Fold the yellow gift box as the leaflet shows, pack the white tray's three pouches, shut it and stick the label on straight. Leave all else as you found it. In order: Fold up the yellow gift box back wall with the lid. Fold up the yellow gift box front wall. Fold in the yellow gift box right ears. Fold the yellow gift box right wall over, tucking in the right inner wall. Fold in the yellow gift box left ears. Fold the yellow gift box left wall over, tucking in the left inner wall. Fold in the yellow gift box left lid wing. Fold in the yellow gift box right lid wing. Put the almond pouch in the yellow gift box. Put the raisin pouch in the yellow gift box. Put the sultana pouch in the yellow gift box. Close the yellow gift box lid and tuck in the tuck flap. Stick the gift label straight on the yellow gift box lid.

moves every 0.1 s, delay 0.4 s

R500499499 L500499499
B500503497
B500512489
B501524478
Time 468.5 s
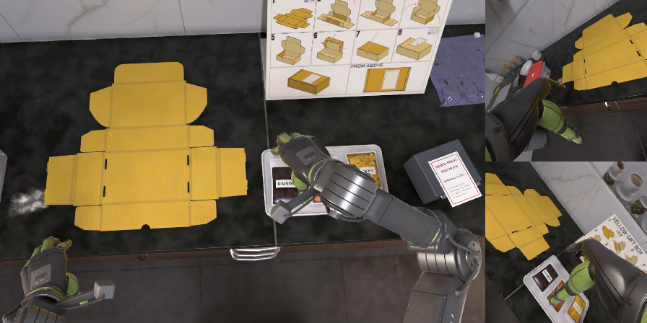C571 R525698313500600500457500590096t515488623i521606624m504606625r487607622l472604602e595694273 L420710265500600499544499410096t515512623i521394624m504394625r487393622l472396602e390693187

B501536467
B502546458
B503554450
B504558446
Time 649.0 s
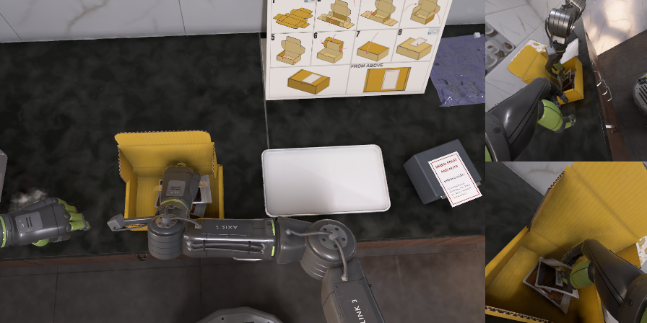C571 R466735317501598521506479598008t515537623i523559625m506561623r490543556l478542551e540696275 L414720286520598508409521464018t515476624i515431625m507456574r490460567l478461559e367665205

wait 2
R501499499
hold
Rt501505499i500495499m500499500
R501500498t500501500i500499500m500499500
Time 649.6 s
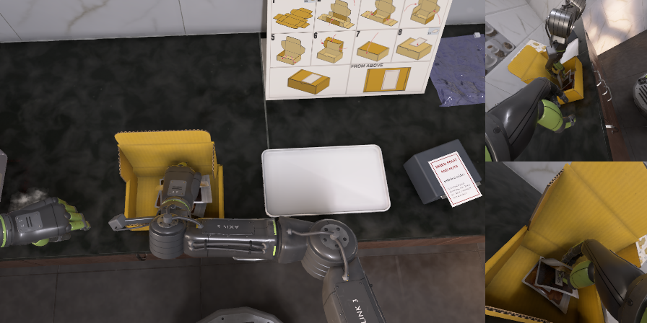C571 R466735317502598521506479598008t515537623i523559625m506561623r490543556l478542551e541696275 L414720286520598508409521464018t515476624i515431625m507456574r490460567l478461559e367666206

R501500497500499500500t500498500i500502500m500502500
R501500496t500496500i499504500m500504500
R501500497t500490500i500511500m500510501r500499502l500499501
R501500497t500474500i501523500m500522502r500498503l500499504
R501500497500499500500t500470500i500528500m500526502r500498507l501497504
R501500496t500478500i500520499m501520500r500500505l501499505
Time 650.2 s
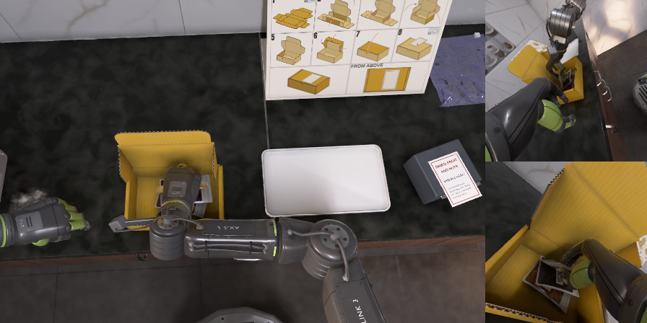C571 R466735316501598521505479598015t515533624i523562625m506564624r490543556l478542551e541697275 L414720287520598508409521464018t515476624i515431625m507456574r490460567l478461559e367666206

R502500497499499500500t500490500i500509499m501513499r500499503
R502500497498499501500r500500502l500500503
R501500497498500501500
R501500497498500500500r500500502l500500502
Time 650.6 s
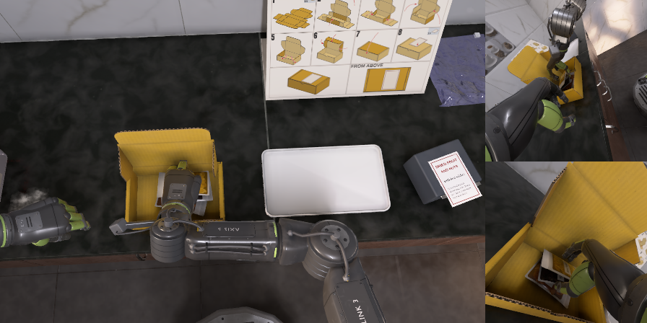C571 R466736315501598521504479598068t515505624i523589626m506589626r490541562l478539555e542697275 L414720286520598508409521464018t515476624i515431625m507456574r490460567l478461559e367666206

R501500496497499500500m500500501
R501500496497499500500m500497501r500500502
R502500496497499500500m500496500r500499501
R502500497r500499501
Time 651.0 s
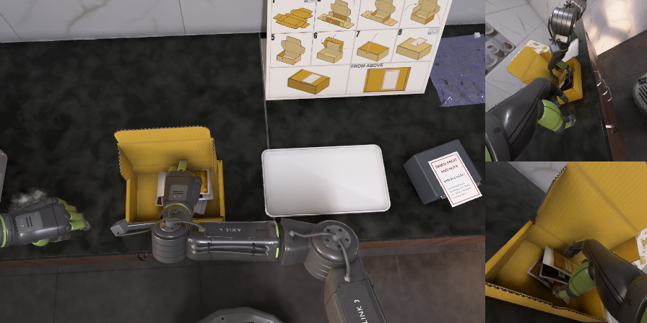C571 R466736314501598518503482598075t515503624i524591625m507595625r490541564l478539559e542697275 L414720287520598508409521464018t515476624i515431625m507456574r490460567l478461559e367666206

R501500497498500500500
R501500496497500500500
R501500496497499500500
R501500497497499500500
